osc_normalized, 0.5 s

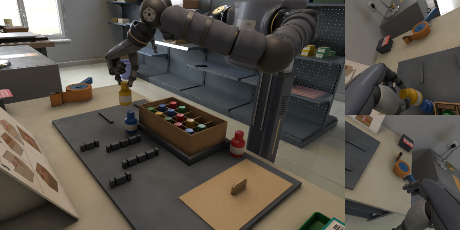R 473 -247 190, 0 0 -100, 100 0 0, 96, tips 15 -12 123, 21 106 124, 4 106 125, -13 107 122, -28 104 102. L 660 146 174, 1 0 -100, -69 73 0, 8, tips 15 -30 124, 15 -62 125, 7 -44 69, -10 -40 60, -21 -40 54. Base. Camera 824 847 386, -38 -83 -41, -91 41 3

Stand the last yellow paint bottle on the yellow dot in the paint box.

[0.000, 0.000, 0.000, 0.000, 0.000, 0.000, -1.00, 0.000, 0.000, 0.000, 0.000, 0.000, 0.000, 0.000, 0.000, 0.000, 0.000, 0.000, 0.000, 0.000, 0.000, 0.000, -0.674, 0.322, 0.013, 0.000, 0.002, -0.102, 1.00, 0.000, 0.000, 0.000, 0.000, 0.000, 0.000, 0.001, -0.001, -0.027, 0.001, -0.005, -0.019, -0.004, -0.006, -0.015, 0.000, 0.000, 0.000]
